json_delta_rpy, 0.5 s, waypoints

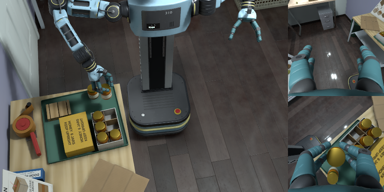R 384 -306 971, 31 42 -85, 81 -59 0, 18, tips 19 -20 129, 19 14 128, -19 30 131, -19 -30 131. L 328 368 1185, 80 -18 -57, -25 -97 -4, 112, tips 19 66 131, 19 -66 131, -19 -66 131, -19 66 131. Base. Camera 1488 -185 2547, -55 3 -84, 10 99 -3

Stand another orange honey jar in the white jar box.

{"right": {"position": {"x": 153.6, "y": 21.5, "z": -8.3}, "rotation": {"roll": 0.5, "pitch": -0.2, "yaw": -0.1}, "thumb": {"thumb_x": 0.0, "thumb_y": 0.3, "thumb_z": -0.4}, "index": {"index_x": 0.0, "index_y": -0.1, "index_z": 0.1}, "middle": {"middle_x": 0.0, "middle_y": -15.9, "middle_z": -3.7}, "ring": {"ring_x": 0.0, "ring_y": 16.0, "ring_z": -3.8}}, "left": {"position": {"x": 1.8, "y": -0.2, "z": -0.5}}}
